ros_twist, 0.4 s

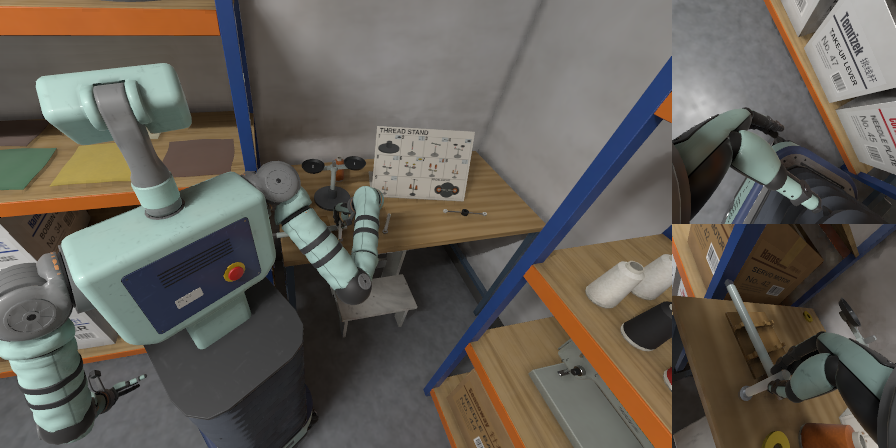R 52 -501 876, 0 0 -100, 100 -6 0, 6, tips 13 31 105, 20 49 106, 6 50 105. L 194 262 505, 7 -90 -43, -42 -42 81, 81, tips 13 10 103, 18 -89 104, 3 -89 105. Base. Camera -487 74 1657, 50 -51 -70, -67 -74 6

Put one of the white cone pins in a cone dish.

right_twist: {linear: {x: 0.002, y: 0.001, z: 0.043}, angular: {x: 0.01, y: 0.01, z: 0.00}}
right_gripper: {position: 0.000}
right_thumb: {thumb_x: 0.000, thumb_y: 0.000, thumb_z: 0.000}
right_index: {index_x: 0.000, index_y: 0.000, index_z: 0.000}
right_middle: {middle_x: 0.000, middle_y: 0.000, middle_z: 0.000}
left_twist: {linear: {x: 0.000, y: 0.000, z: 0.000}, angular: {x: 0.00, y: 0.00, z: 0.00}}
left_gripper: {position: 0.081}
left_thumb: {thumb_x: 0.000, thumb_y: 0.000, thumb_z: 0.000}
left_index: {index_x: 0.000, index_y: 0.000, index_z: 0.000}
left_middle: {middle_x: 0.000, middle_y: 0.000, middle_z: 0.000}
cmd_vel: {linear: {x: 0.000, y: 0.000}, angular: {z: 0.000}}
